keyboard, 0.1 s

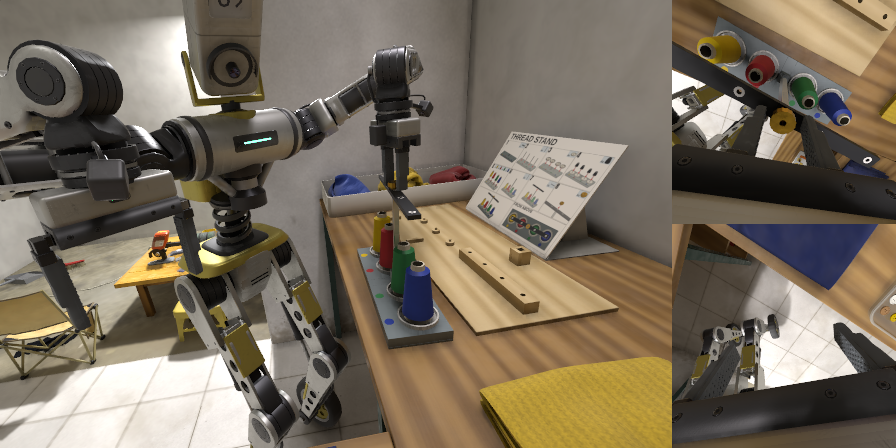R -233 170 304, 0 100 0, -61 0 -79, 110. L 106 156 623, 0 100 0, 33 0 -94, 42. Base. Camera 1208, -3 35 93, 100 9 0

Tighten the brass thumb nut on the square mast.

L> q12
